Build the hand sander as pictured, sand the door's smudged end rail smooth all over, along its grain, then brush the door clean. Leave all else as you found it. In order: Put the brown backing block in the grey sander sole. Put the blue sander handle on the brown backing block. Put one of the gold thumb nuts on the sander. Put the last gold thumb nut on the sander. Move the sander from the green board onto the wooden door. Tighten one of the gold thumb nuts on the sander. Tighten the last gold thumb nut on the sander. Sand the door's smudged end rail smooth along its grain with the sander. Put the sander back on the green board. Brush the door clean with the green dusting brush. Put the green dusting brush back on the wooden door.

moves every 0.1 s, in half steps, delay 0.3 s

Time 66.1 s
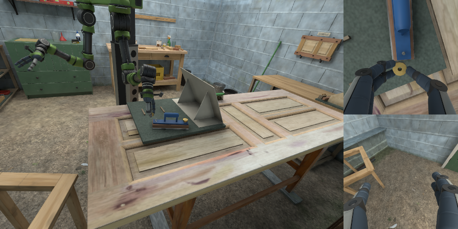C530 R251591528460554426412500548126t500425646i512574647m488574647e313603628 L482617450517598499492501400020t500518644i512481646m488482646e432594535

L522504490
L517508490
L514510491
L506512495
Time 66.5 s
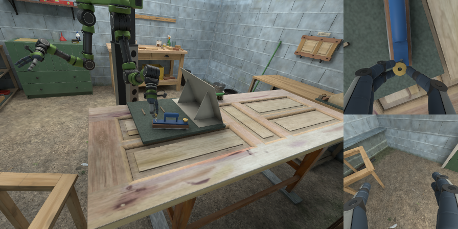C530 R251591528460554426412500548126t500425646i512574647m488574647e313603628 L486617448517599499492501400020t500518644i512481646m488482646e435593533

L503512496
L501512497
L501512497
L501510497
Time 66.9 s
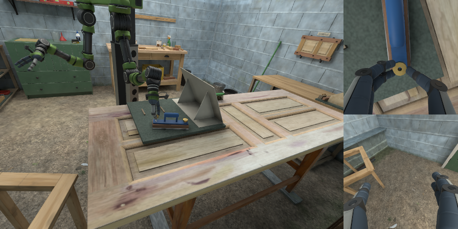C530 R251591528460554426412500548126t500425646i512574647m488574647e313603628 L488618448516599499492501400020t500518644i512481646m488482646e436592532

L501510497
L501510497
hold
L501508497
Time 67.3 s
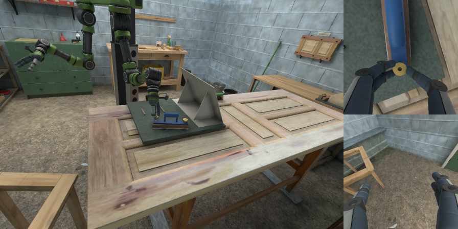C530 R251591528460554426412500548126t500425646i512574647m488574647e313603628 L488619448516599499492501400020t500518644i512481646m488482646e436592533

hold
hold
hold
L501506497
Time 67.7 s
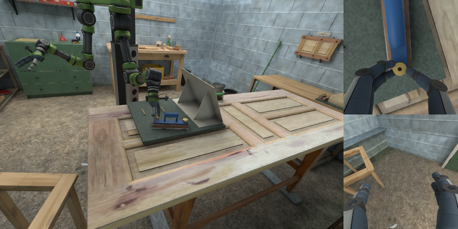C530 R251591528460554426412500548126t500425646i512574647m488574647e313603628 L488620448516599499492501400020t500518644i512481646m488482646e436592533

L499512498
L499516498
L501514497502504499500
L501510497502520499500
L501506497500538500500
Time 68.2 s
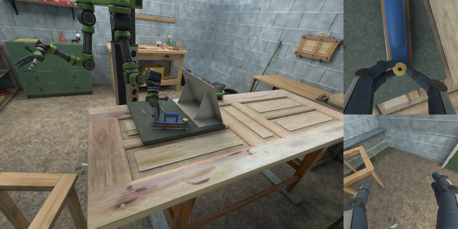C530 R251591528460554426412500548126t500425646i512574647m488574647e313603628 L488621448516599499492501400020t500518644i512481646m488482646e436592533

L501504497500552500500t500491497
L501502497500554500500t500492498
L501502497500538500500
L501504497500520500500t500490497m500508498
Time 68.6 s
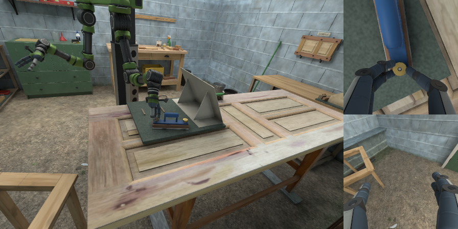C530 R251591528460554426412500548126t500425646i512574647m488574647e313603628 L488622448517599498478501402020t500518644i512481646m488482646e436592533

Lt500488496i500511497m500509497
Lt500487495i500512496m500510497
Lt500492497i500508497m500506498
hold
